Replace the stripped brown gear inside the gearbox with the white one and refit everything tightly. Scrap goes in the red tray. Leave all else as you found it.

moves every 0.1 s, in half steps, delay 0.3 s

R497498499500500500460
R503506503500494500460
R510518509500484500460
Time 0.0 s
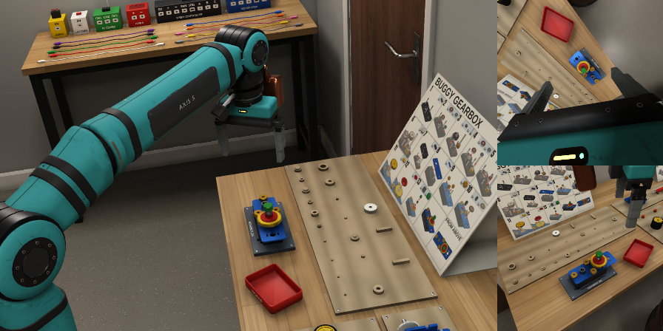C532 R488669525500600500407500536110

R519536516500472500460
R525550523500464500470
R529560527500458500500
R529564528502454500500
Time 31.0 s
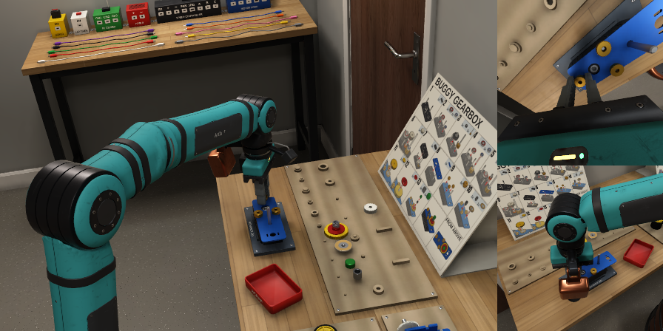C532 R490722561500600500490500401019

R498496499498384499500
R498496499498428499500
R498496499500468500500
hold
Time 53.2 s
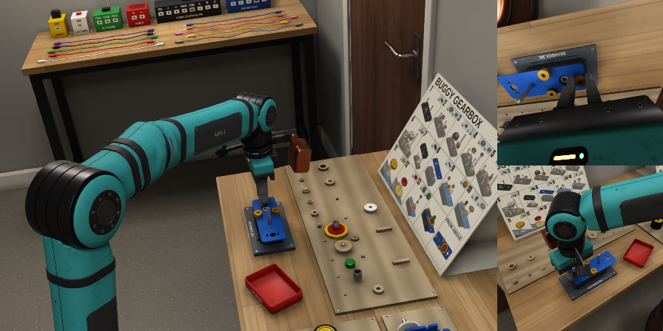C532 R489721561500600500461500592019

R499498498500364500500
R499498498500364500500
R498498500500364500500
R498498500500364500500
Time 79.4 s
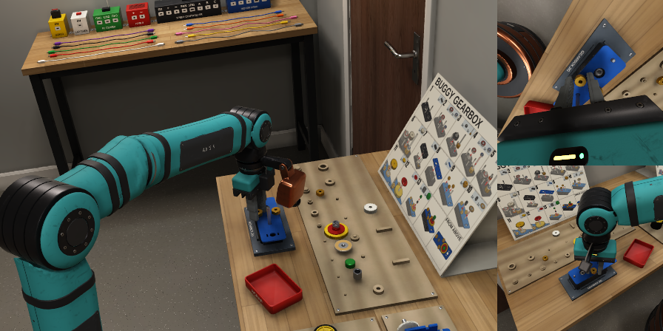C532 R486721545500600501567500574025

R498496499500636500500
R498498500500594500474
R498498500500510500500
R498498498500430500500
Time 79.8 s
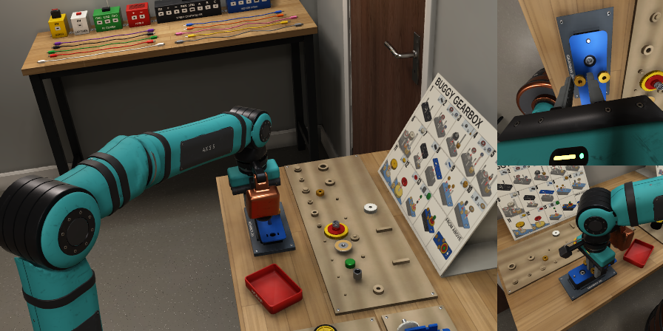C532 R486721545500600500599500512025

R498498498500382500500
R498498498500366500500
R498498498500364500500
R499498497500364500500
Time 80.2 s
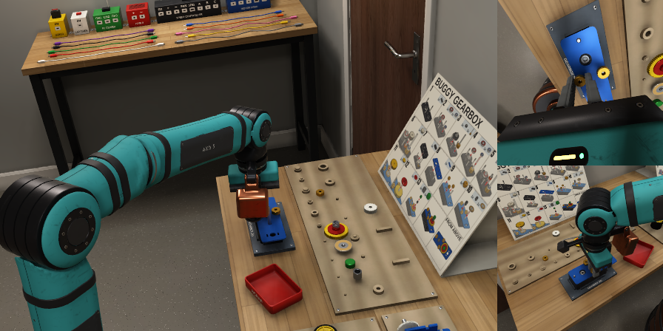C532 R486721545500600500600500509019

R498498499500364500500
R499498499500364500500
R499498498500364500500
R499498498500366500500
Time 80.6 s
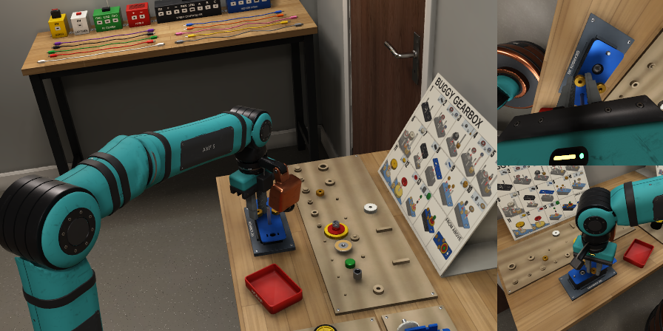C532 R486721545500600500553500585019

R500498498500366500500
R498498498500364500500
R498498500500364500500
R498498499500364500500
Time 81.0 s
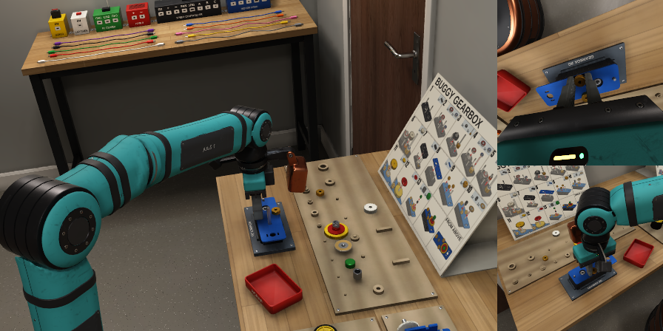C532 R486721545500600500486500599019

R498498499500364500500
R499498498502364499500
R499498498502364499500
R499498498500364500500
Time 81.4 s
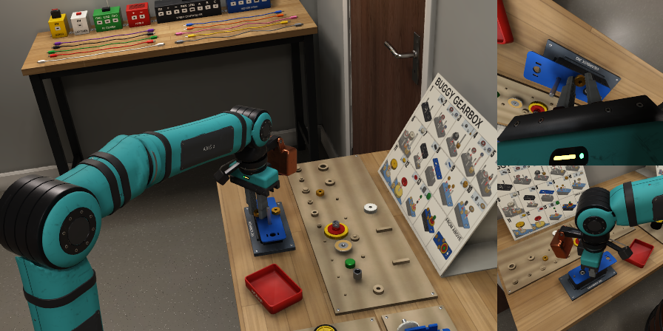C532 R486721545500600500418500558019

R498498498500364500500
R498498498500364500500
R498498499500364500500
R498498499500364500500
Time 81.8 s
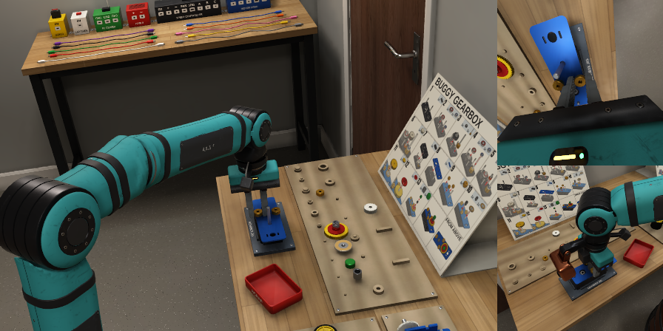C532 R486721545500600500402500480019

R498498499500366500500
R499498498500366500500
R499498498500364500500
R498498499500364500500
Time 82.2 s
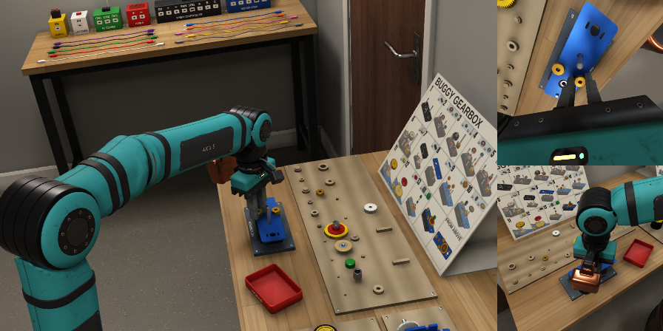C532 R486721545500600501447501415019

R498498498500364500500
R498498498500368498500
R498498499500400500500
R498498499498444499500
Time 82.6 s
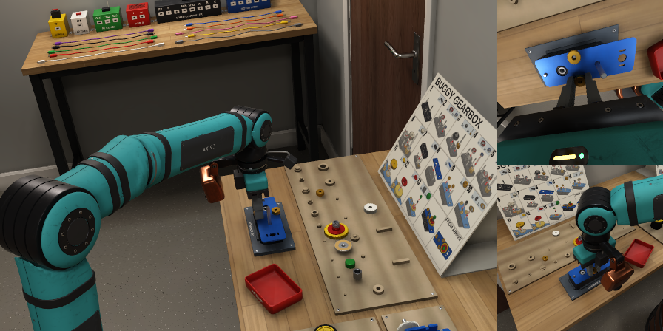C532 R486721545500600501525501403019

hold
hold
hold
R499498499500546500510
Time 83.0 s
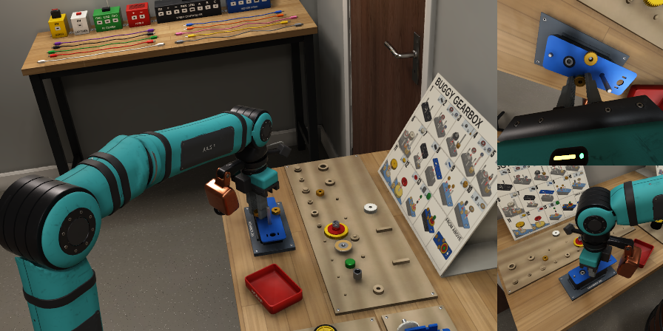C532 R486721545500600500571500430019

R499498499500590500506
R499498499500624500500
R498496499500634500500
R499496497500636500500
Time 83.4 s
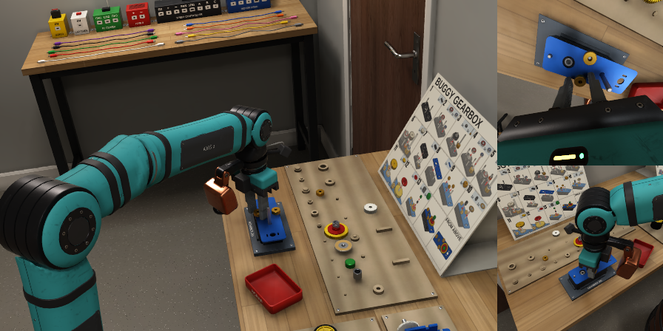C532 R486721545500600500554500416025

R498498498500636500500
R500498498502636500500
R500498498502636500500
R499496498502636499500
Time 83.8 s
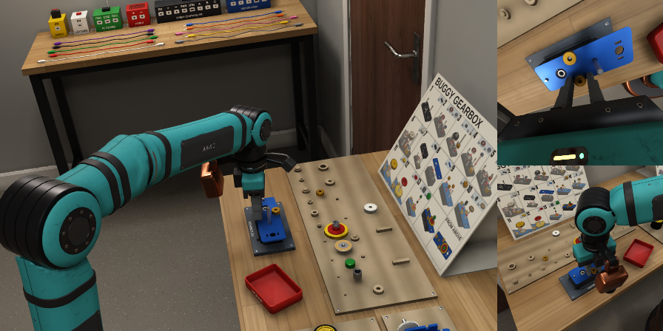C532 R486721545500600500477499403025

R499498498500636500500
R499498499500636500500
R498498499500636500500
R498498499500636500500
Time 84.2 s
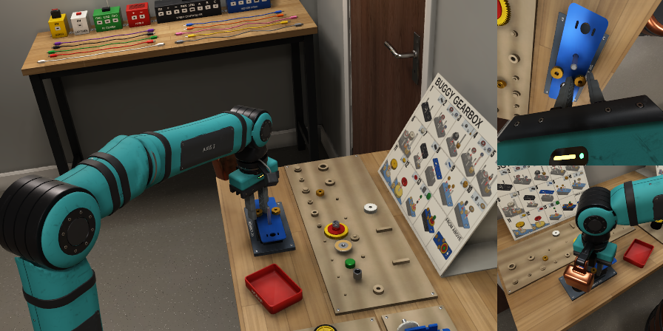C532 R486721545500600500419500441025

R498498498500636500500
R498498498500636500500
R499496498500636500500
R499496498499636498500
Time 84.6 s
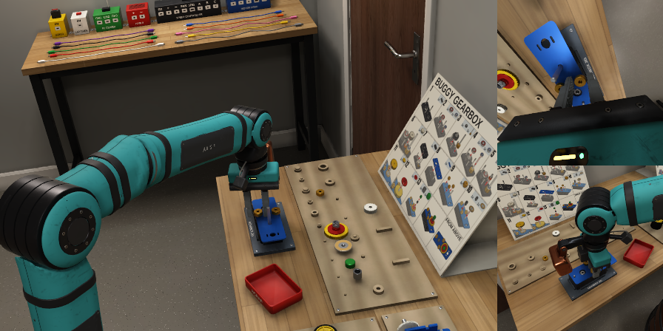C532 R486721545500600500404500528025

R499498498499636498500
R498498499500636500500
R498498499500622500474
R498498499500546500500
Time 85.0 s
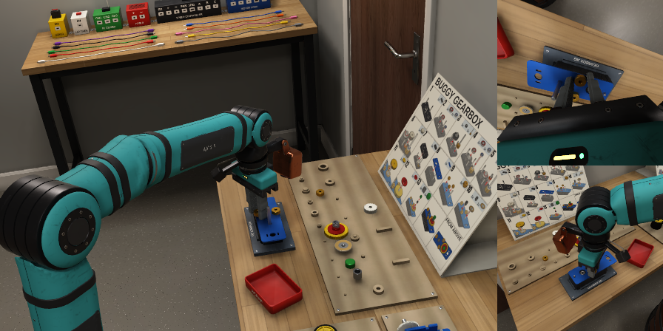C532 R486721545500600500446500584025

R498498500500460500500
R498498500500396500500
R498498500500370500500
R498498499501364498500
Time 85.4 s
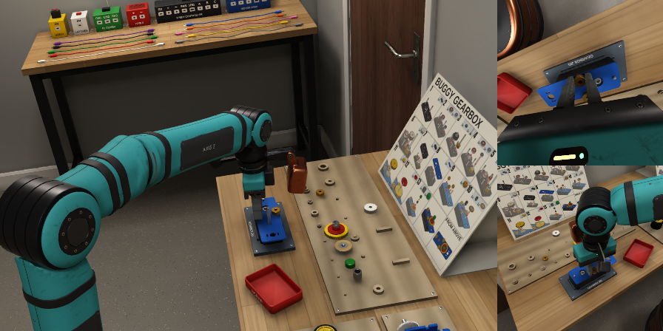C532 R486721545500600500490500600019

R498498499501364498500
R498498499500364500500
R499498498500364500500
R499498498500364500500
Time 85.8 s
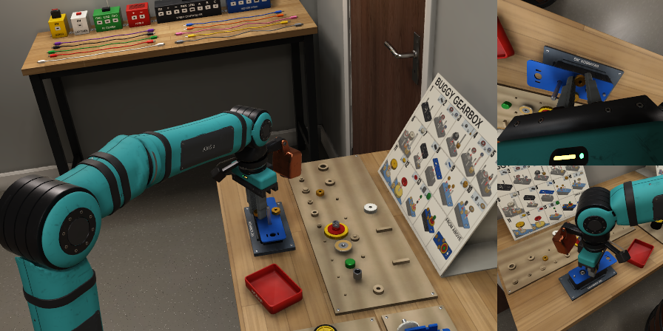C532 R486721545500600500423500564019

R498498499500364500500
R498498498500364500500
R498498500500364500500
R498498499500364500500
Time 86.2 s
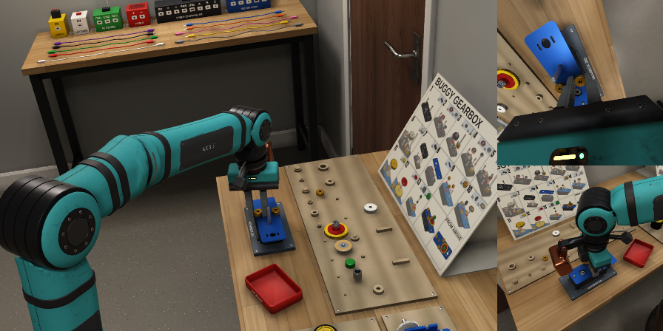C532 R486721545500600500400500498019

R498498499500364500500
R499498499500362500500
R499498498500362500500
R497498499500364500500
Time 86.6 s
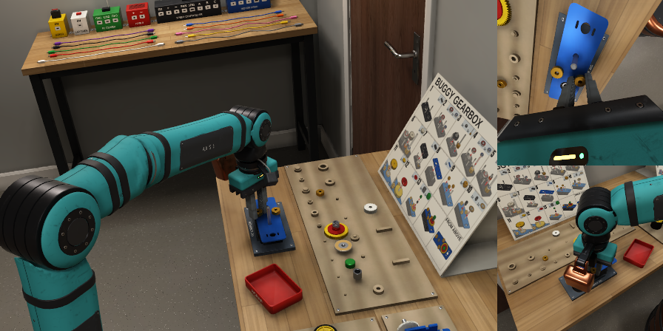C532 R486721545500600500433500426019

R498498498500364500500
R498498498500364500500
R498498498498372500500
R498494499498410499500
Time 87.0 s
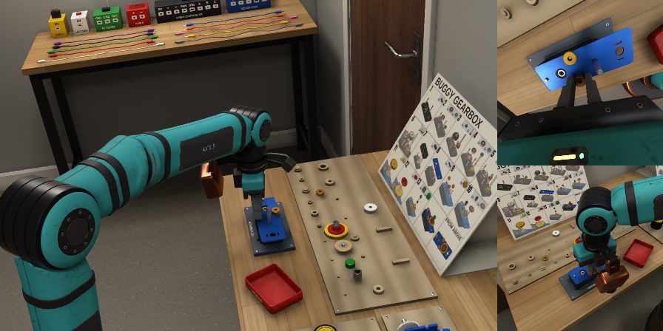C532 R486721545500600501508501400019

R498492499500452500500
hold
hold
hold
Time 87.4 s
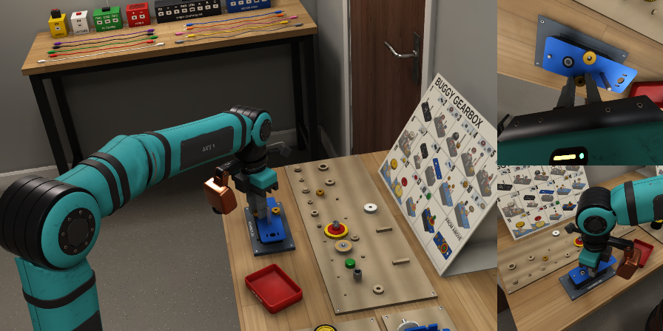C532 R486721545500600500569500427019

hold
R504484501500518500500
R511472506500538500500
R533466515500568500500
R555470525500592500500
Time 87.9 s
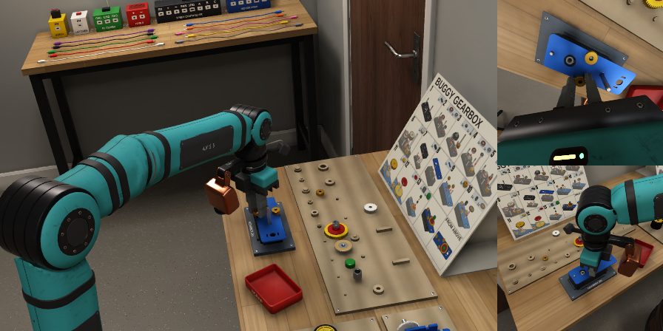C532 R486720545500600500571501430019

R577482536500612500500
R589492541500622500500
R592504543500628500500
R592512543500630500500
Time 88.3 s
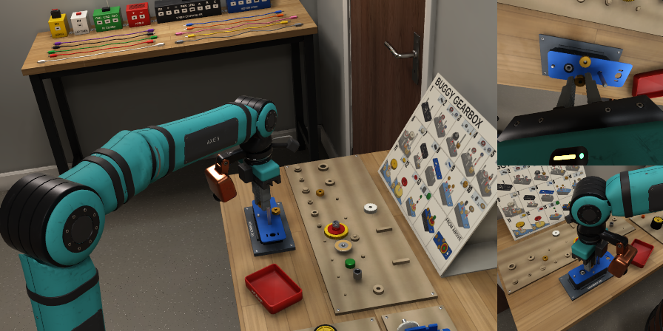C532 R491716548500600500544500410019

R591524543500630498500
R587534540499630498500
R584542539501632497500
R576550536502628499500
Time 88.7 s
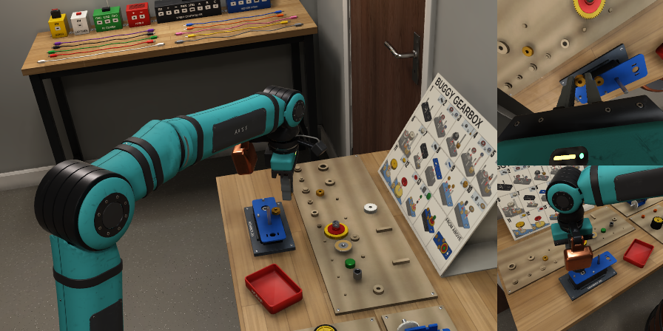C532 R509716556499600500462500408019

R560554528501606498500
R538556518501576498500
R518544508501544498500
R506528501
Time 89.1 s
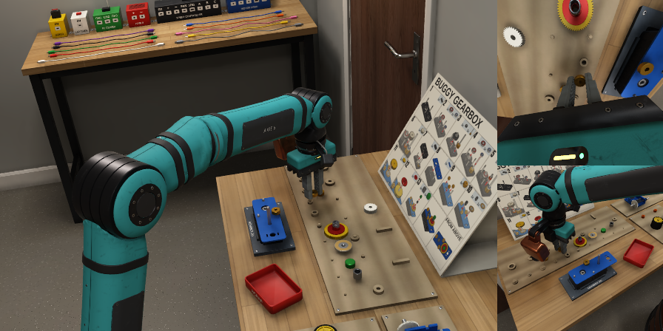C532 R522723562500600500412499453019

R500512500
R498504500
hold
hold
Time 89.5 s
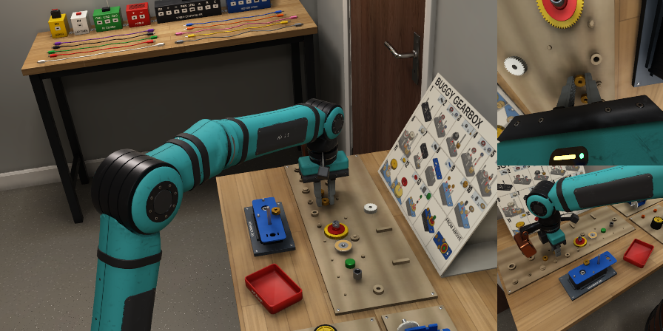C532 R527731565500600500401500486019

R496498499500500500510
R496498499500500500507
hold
hold
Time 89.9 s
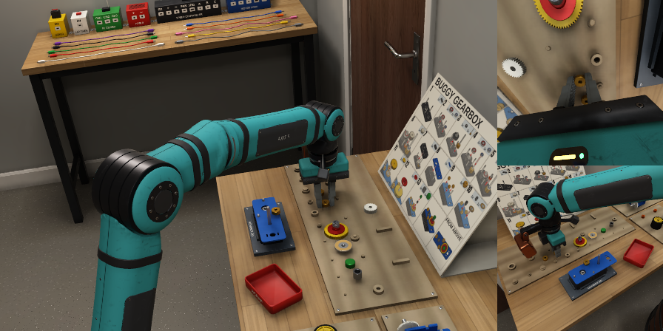C532 R527732565500600500401500486022

R498494498
R496482497500506500500
R493466495500518500500
R483454490500554500500
R472448483500592500500
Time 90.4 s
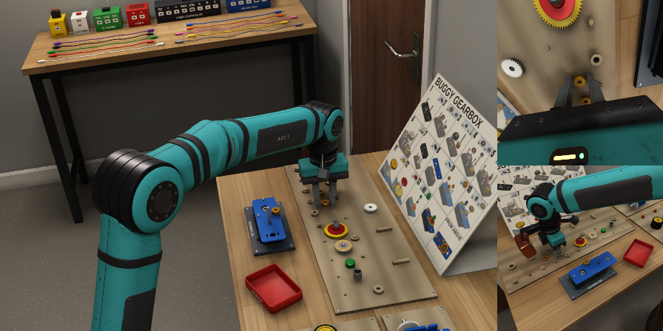C532 R527732565500600500401500486026

R461450477500620500500
R452456472500632500500
R450462470500634500500
R448464470500634500500
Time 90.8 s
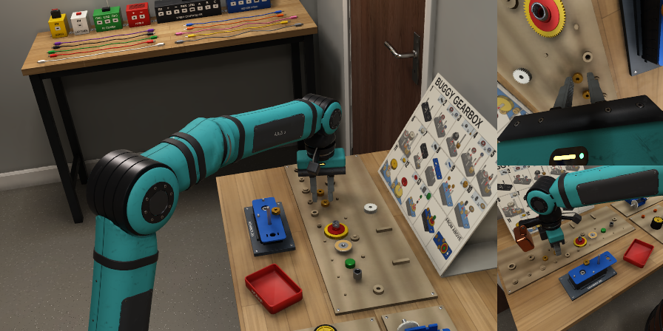C532 R525726564500600500401500513026

R447466470500634500500
R446466469500634500500
R447464467500634500500
R446464468498634500500
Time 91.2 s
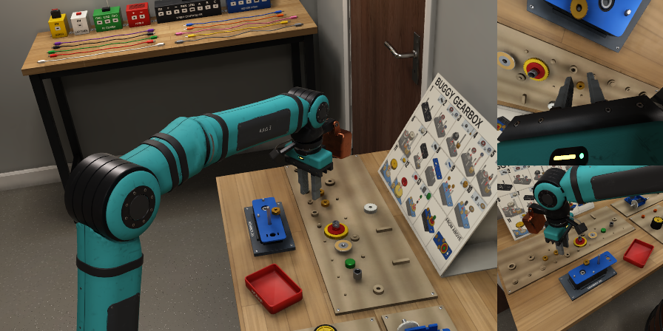C532 R517719559500600500439499579026

R446466469498634500500
R445470468500634500500
R448478468500632500500
R454496472501628502500
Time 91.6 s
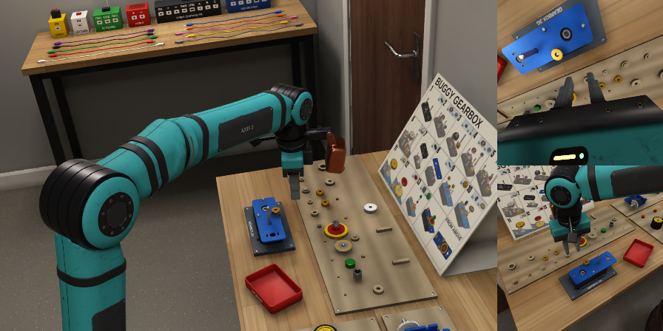C532 R508714553500600501515499599026

R464520479500624503500
R479542487499626502500
R492554494499626502500
R497552497500614500500
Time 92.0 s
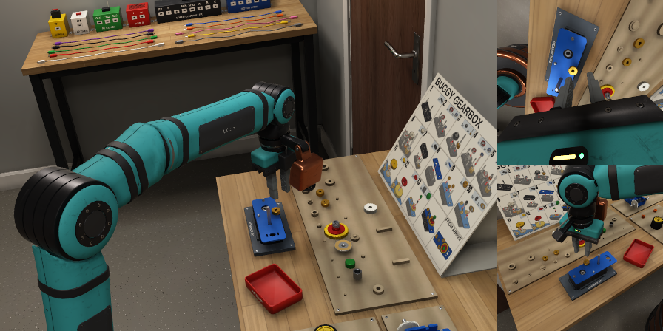C532 R499710548501600501581499559026

R498542498500592500500
R498524498500554500500
hold
R500500500500506500500
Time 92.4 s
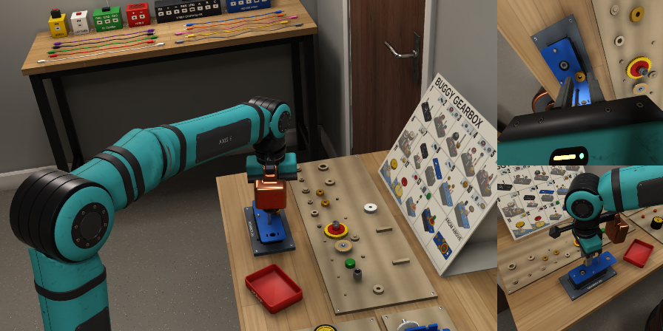C532 R497720547500600500598500482026

hold
hold
R497498499500500500473
hold
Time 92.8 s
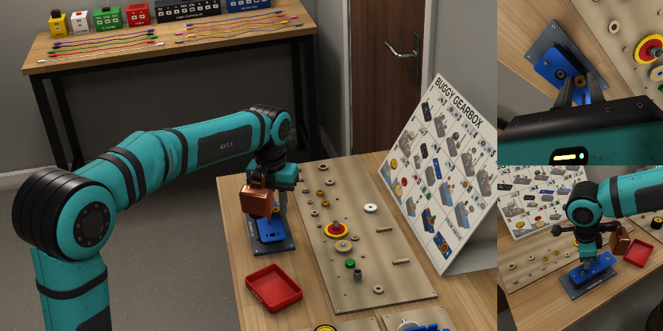C532 R497722547500600500594500466026

hold
hold
R497498499500496500500
R497498499500464500500
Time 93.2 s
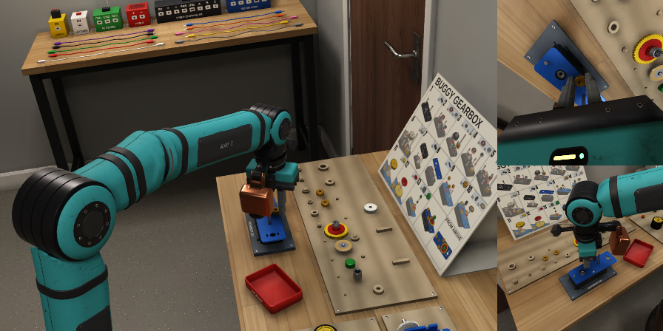C532 R497722547500600500594500466019

R497498499500420500500
R498498499500384500500
R498498498500368500500
R498498498500364500500
R498498498500364500500
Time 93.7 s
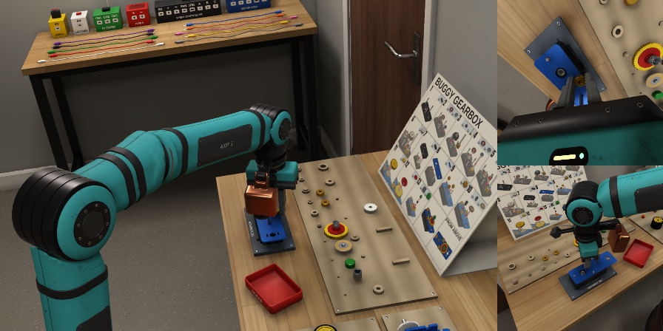C532 R497722547500600500600500493020

R498498499500364500500
R498498499500364500500
R499498499501364499500
R499498498502366499500
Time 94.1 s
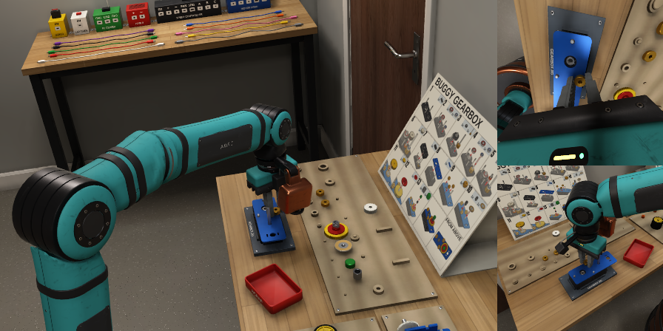C532 R497722547500600500581500559020

R497498499502366499500
R498498498502364500500
R498498500500364500500
R498498499500364500500
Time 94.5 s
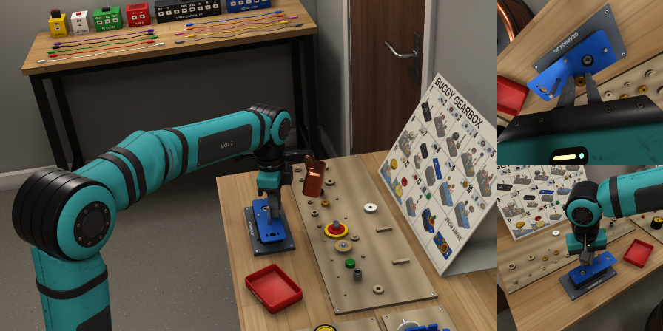C532 R497722547500600500513500599019

R498498499500364500500
R498498499502364501500
R499498498501364502500
R497498499500364500500
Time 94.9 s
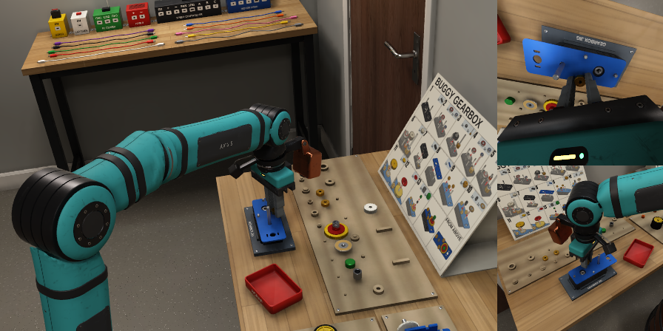C532 R497722547500600500429500571019

R498498501500364500500
R498498500500364500500
R498498500500366500500
R498498499500366500500
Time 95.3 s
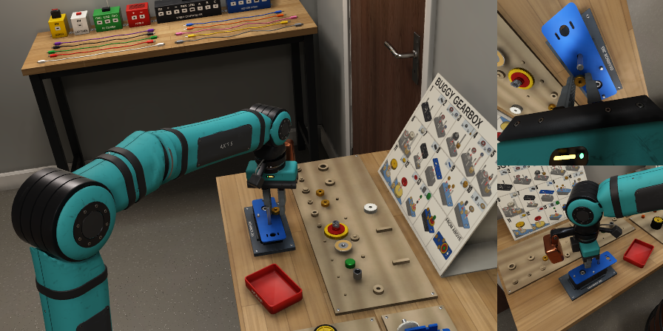C532 R497722547500600500400500508019

R498498499500364500500
R497498500500364500500
R497498500500364500500
R497498499500364500500
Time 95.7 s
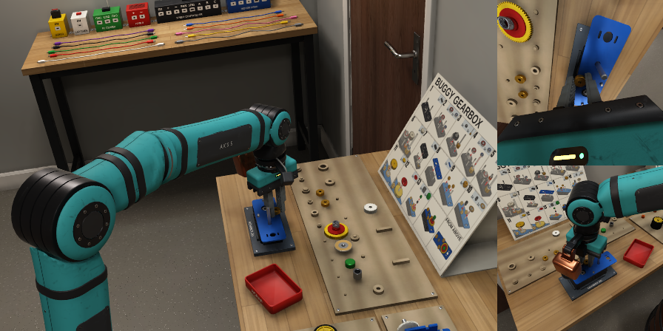C532 R497722547500600500433500426019

R498498499500364500500
R498498498500364500500
R498498500500378500500
R498498499500418500500
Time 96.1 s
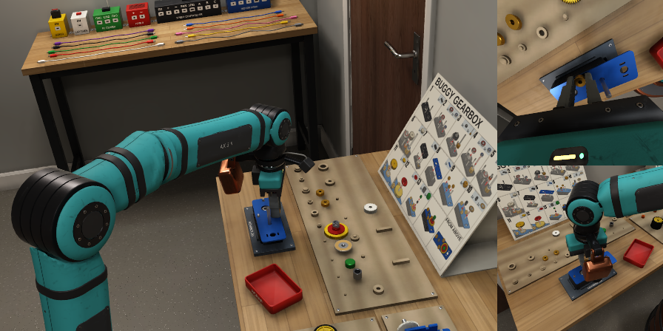C532 R497722547500600500497500400019

hold
hold
hold
hold
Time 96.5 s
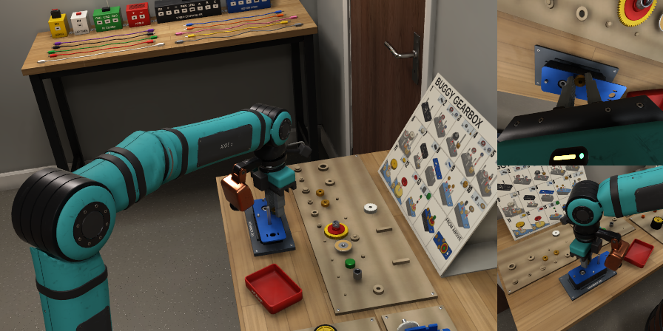C532 R497722547500600500566500425019

R497498497500544500510
R497498497500590500506
R497498497500624500500
R498498499500634500500
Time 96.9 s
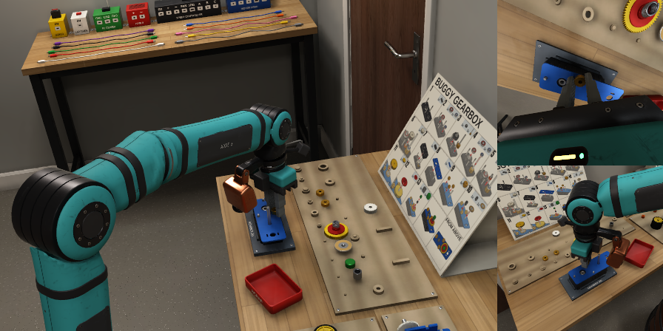C532 R497722547500600500567500426019

R498498499500636500500
R498496500500636500500
R498496498500634500500
R499496498500634500500
